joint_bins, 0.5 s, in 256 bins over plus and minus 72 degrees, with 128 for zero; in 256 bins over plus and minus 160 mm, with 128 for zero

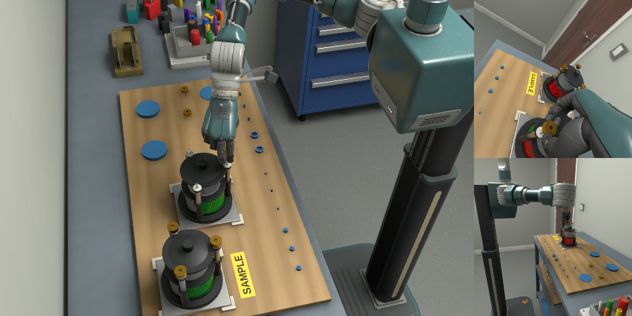R joints 92 49 -98 118 88 -47 0, 460 -20 200, 1 -1 -100, 35 94 0, 18, tips 15 31 124, 24 63 125, 6 63 125, -10 43 56, -22 41 51. Torso joints 786. Base. Camera 627 813 1088, -15 -67 -73, -97 22 0

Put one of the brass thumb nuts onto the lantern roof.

125 129 128 128 126 132 126 8 128 128 128 128 128 128 128 128 128 128 128 128 128 128 128 128 128 128 128
